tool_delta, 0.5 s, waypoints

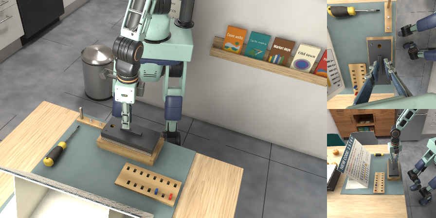R -57 737 723, 0 100 0, 12 0 99, 20. Base. Camera 864, 6 68 73, 100 -9 0

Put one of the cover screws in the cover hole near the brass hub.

R585546514500500374495 B500500500
